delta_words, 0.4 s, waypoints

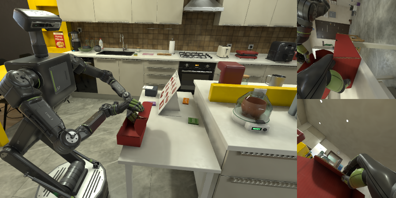R -28 447 799, 92 35 -15, 35 -94 -4, 0, tips 15 38 124, 20 51 124, 4 51 124, -12 51 120, -27 56 108. L -64 630 928, 65 69 -32, 26 19 95, 4, tips 10 -33 123, 19 -51 124, 3 -53 125, -13 -54 122, -27 -57 109. Base. Camera 1394, 1 43 90, 100 -2 0

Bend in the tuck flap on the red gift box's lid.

R left 17 up 10 away 5 tipaway 1 tipleft 2 open 9t500494499i500507500m497508501r500508501l500506500 L left 4 down 18 tipright 2 close 4t509468485i500516493m501509496r501506498l500502499 B500500500
